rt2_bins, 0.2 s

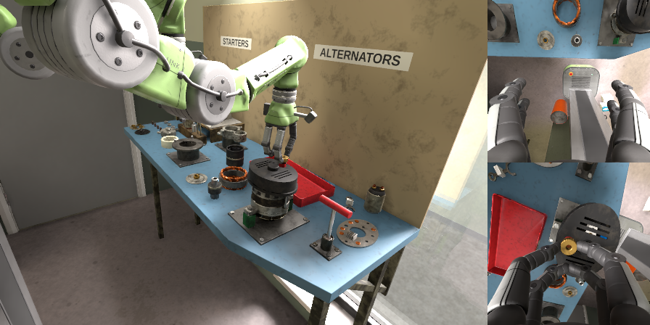R 560 -33 192, 0 0 -100, -94 -34 0, 20, tips 18 -17 146, 18 18 147, -18 6 142, -18 -6 142. L 355 159 299, 0 0 -100, 0 -100 0, 126, tips 18 74 147, 18 -74 147, -18 -74 147, -18 74 147. Base. Camera 68 -541 500, 54 72 -43, 81 -58 4

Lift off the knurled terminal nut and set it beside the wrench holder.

0 123 124 128 128 128 215 245 128 128 128 128 128 128 128 128 128 128 128 128 128 128 128 128 128 128 0 128 128 128 128 128 128 128 128 128 128 128 128 128 128 128
